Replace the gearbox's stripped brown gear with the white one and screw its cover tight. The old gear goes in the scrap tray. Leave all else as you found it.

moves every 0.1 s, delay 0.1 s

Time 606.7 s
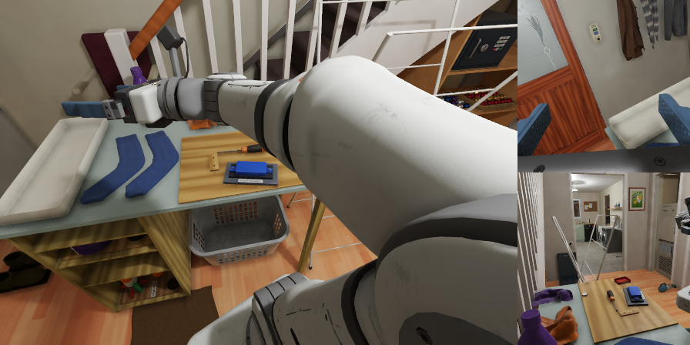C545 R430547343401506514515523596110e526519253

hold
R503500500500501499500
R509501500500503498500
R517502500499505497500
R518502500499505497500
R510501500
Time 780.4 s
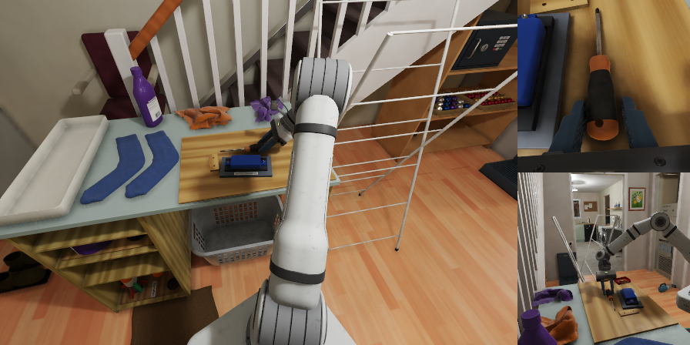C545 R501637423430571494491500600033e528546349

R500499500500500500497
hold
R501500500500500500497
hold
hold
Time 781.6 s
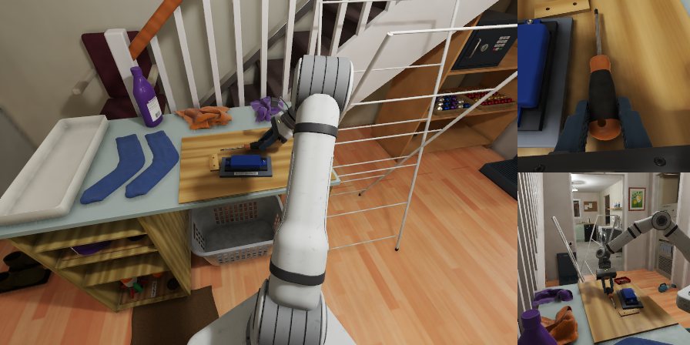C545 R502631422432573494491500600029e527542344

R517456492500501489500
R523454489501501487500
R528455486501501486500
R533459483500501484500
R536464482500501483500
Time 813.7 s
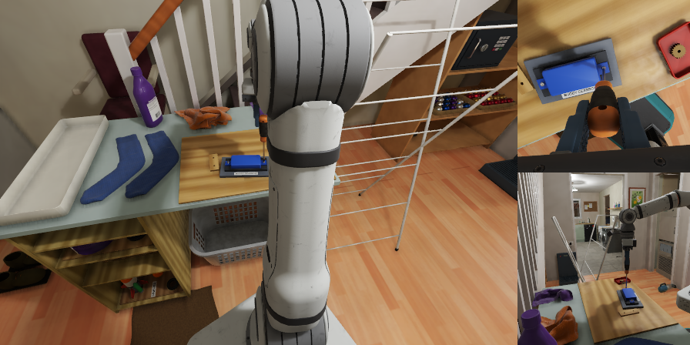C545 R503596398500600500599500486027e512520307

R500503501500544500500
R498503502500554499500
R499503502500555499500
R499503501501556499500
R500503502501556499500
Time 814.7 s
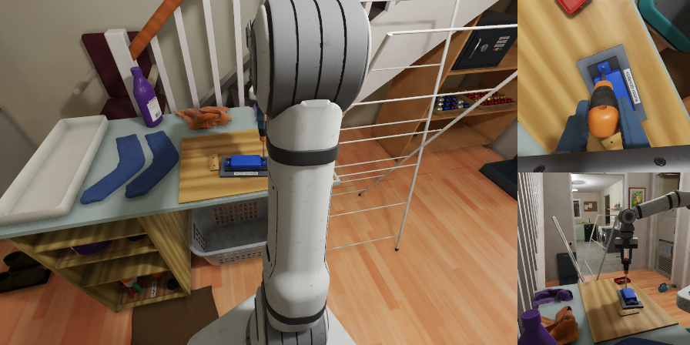C545 R503596399500600500456500410027e512520308

R502503501501555499500
R502503500501555499500
R502503501500555499500
R502503501500556499500
R502503500500556499500
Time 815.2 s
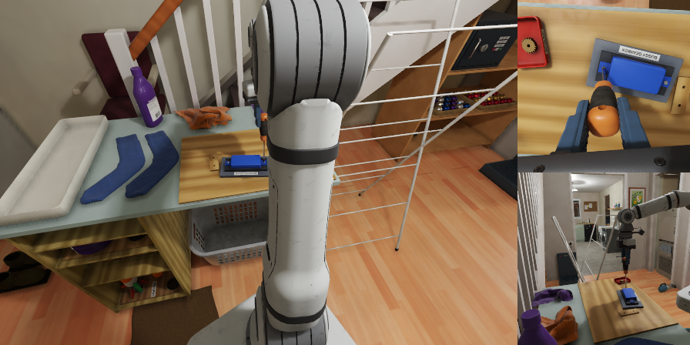C545 R504596400500600500401500486027e512520309

R502503500500555499500
R502503498501555499500
R502503499500556499500
R502503499500556499500
R501503498500555499500
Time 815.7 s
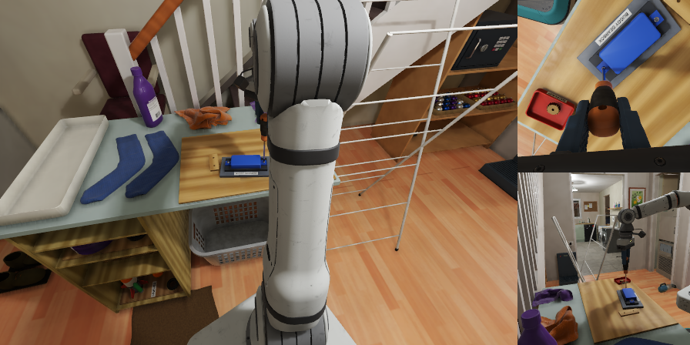C545 R504596399500600500434500575027e512520308

R501503497501555499500
R500503498500555499500
R501503498500552500500
R501503498500534500500
R501503499500514500500
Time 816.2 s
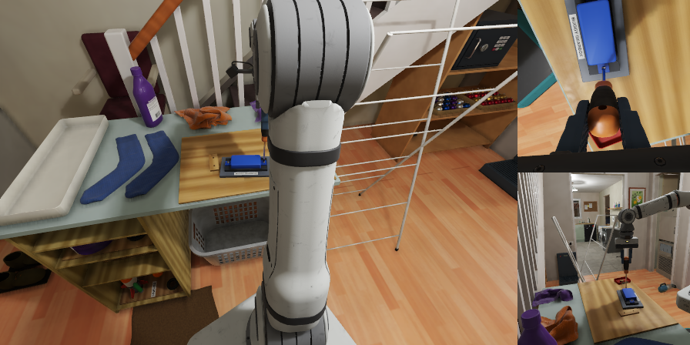C545 R505596398500600501514499599027e512520307

R500503500
R500503500
R500502499
R500499499
R500495500499497500500
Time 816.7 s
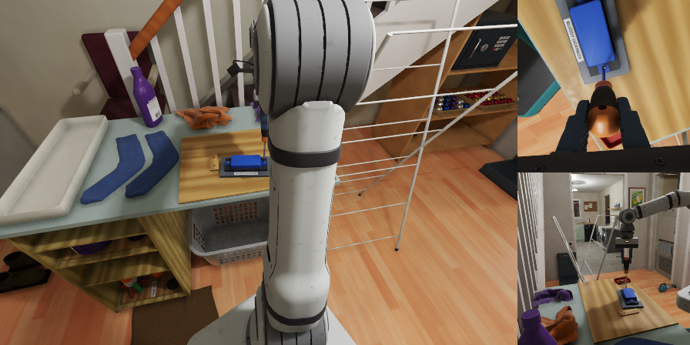C545 R505596398500600501517499599027e512520307

R500495500499479500500
R500497501499459500500
R500499503499448500500
R499500503499446500500
R500500502499446501500
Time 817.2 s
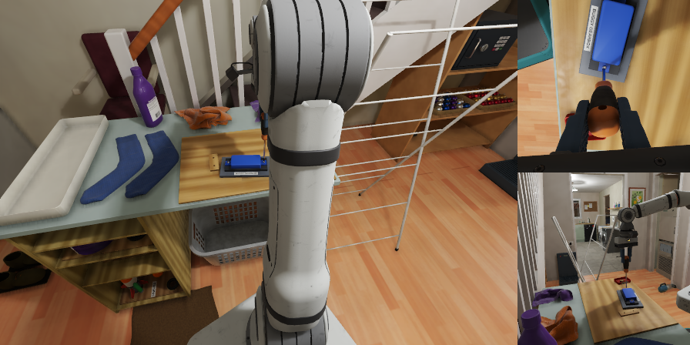C545 R504595399501600500450500586027e512520308

R500500501499446501500
R501500500500446501500
R498500500500446500500
R498499501499446500500
R498500501499445500500
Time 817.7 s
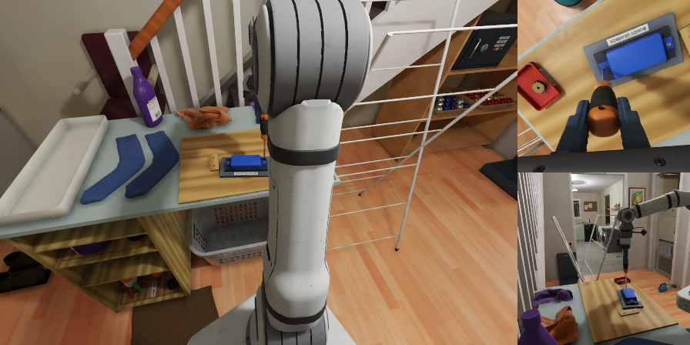C545 R504594399501600500400501506027e512520308

R499500501499445501500
R499499500499446501500
R498500500499446500500
R498500498500446500500
R499500497500446501500
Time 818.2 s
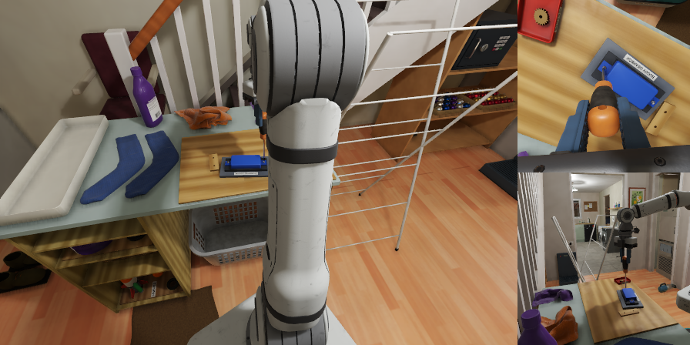C545 R503595399501600500440500420027e512520308

R499499499499446501500
R498500499499446500500
R499500498500446500500
R501500497500445501500
R502500499499445501500
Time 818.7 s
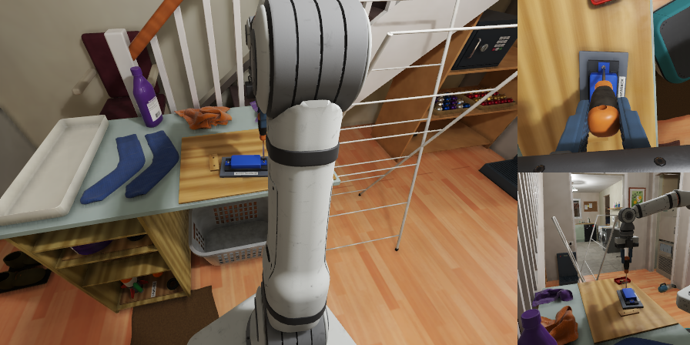C545 R503595398500600500534500406027e512520307

R500500499499446500500
R500499498500446500500
R500499497500446500500
R502500500499450501500
R500504500499468500500
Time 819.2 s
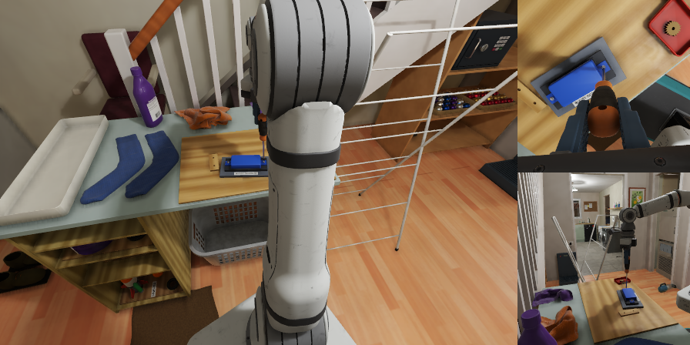C545 R503595398500600500598500481027e512520307

R501508499500487500500
R500506499
hold
hold
hold
